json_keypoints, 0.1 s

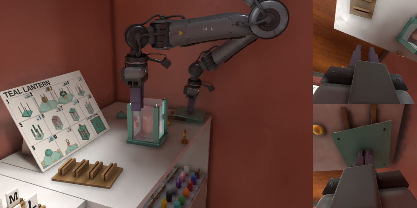R 215 -305 49, 12 -1 -99, 12 -99 2, 7. L 201 290 244, 0 0 -100, 22 -98 0, 24. Base. Camera -208 1074 522, 39 -87 -30, -91 -40 0
{"right": {"points": [200.8, -304.1, 168.6, 213.0, -291.5, 49.1, 216.3, -318.5, 49.7]}, "left": {"points": [201.3, 290.3, 363.7, 205.9, 268.8, 243.7, 196.3, 311.5, 243.6]}, "base": [0.0, 0.0, 0.000]}

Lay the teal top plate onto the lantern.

{"right": {"points": [218.7, -286.3, 207.5, 218.3, -276.1, 87.5, 220.8, -296.0, 87.5]}, "left": {"points": [201.5, 290.4, 363.8, 206.1, 268.8, 243.8, 196.5, 311.5, 243.8]}, "base": [0.1, 0.1, 0.000]}
